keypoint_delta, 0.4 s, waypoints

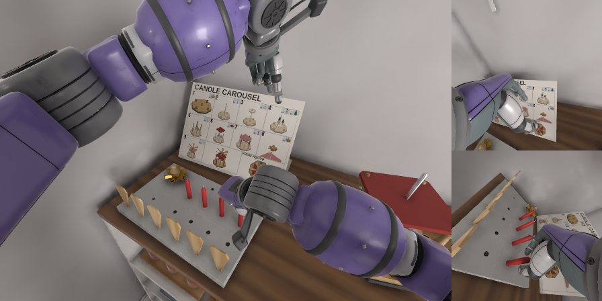R 37 424 323, 25 94 23, -68 0 74, 14, tips 15 27 124, 15 67 125, 6 44 74, -10 40 66. L 115 174 474, 32 95 4, 11 1 -99, 32, tips 15 -15 124, 15 -80 126, 6 -44 74, -10 -40 66. Base. Head 9 36. Camera 1314, 0 59 81, 100 0 0

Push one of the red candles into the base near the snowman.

R501503501493500507507500493t500508500i500493500m500500500r500500500 L500500500501500495500500504t500500500i500500500m500501499r500500499 B500500500
